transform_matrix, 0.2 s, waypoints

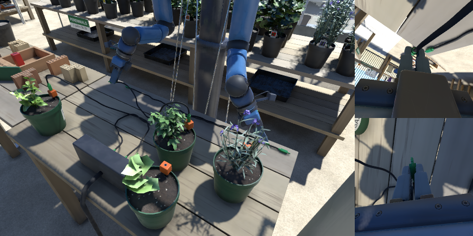R 374 -252 140, 35 -32 -88, -91 -35 -23, 11. L 312 443 92, 1 61 -79, -89 -35 -28, 11. Base. Camera 946 492 669, -63 -42 -65, -56 83 0
right matrix: 0.233 -0.909 0.346 0.374 -0.880 -0.348 -0.323 -0.252 0.414 -0.229 -0.881 0.140; gripper: 0.011
left matrix: 0.451 -0.893 0.011 0.312 -0.708 -0.350 0.613 0.443 -0.544 -0.284 -0.790 0.092; gripper: 0.011
base: 0.000 0.000 0.000

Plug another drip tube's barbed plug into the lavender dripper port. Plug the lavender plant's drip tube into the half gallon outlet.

right matrix: 0.328 -0.832 0.448 0.408 -0.861 -0.459 -0.221 -0.211 0.389 -0.313 -0.866 0.160; gripper: 0.000
left matrix: 0.584 -0.811 0.036 0.320 -0.693 -0.475 0.543 0.441 -0.423 -0.342 -0.839 0.108; gripper: 0.000
